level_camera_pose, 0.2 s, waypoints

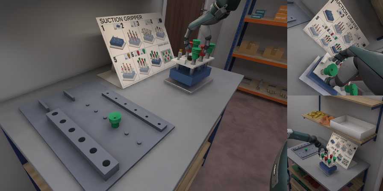R 214 183 643, 12 99 5, -67 4 74, 55, tips 15 12 124, 24 82 125, 6 81 125. Base. Camera 365, 3 54 84, 100 -5 0
R554546411512599505433504574055t500500500i500500500m500500500 B500500500

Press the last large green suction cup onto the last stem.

R554543411512599505433504574054t500501500i500501500
